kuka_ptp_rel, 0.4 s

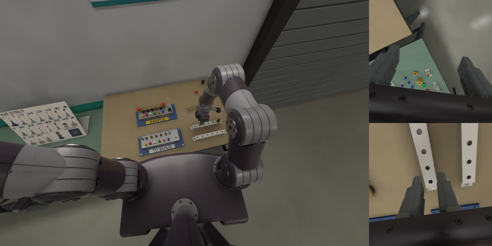R joints -5 30 51 82 2 17 -95, 412 -154 89, 0 1 -100, -99 -14 0, 24. L joints 91 11 6 127 0 37 -28, 57 484 309, 0 -1 -100, -89 45 -1, 94. Torso joints 860. Base. Camera 5 -5 867, 46 -4 -89, -9 -100 0

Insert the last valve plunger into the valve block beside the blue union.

R: PTP_REL {A1 13.19, A2 8.51, A3 -2.26, A4 -7.17, A5 0.03, A6 0.87, A7 -13.22}
L: PTP_REL {A1 0.01, A2 0.05, A3 0.00, A4 -0.04, A5 0.01, A6 0.00, A7 -0.02}
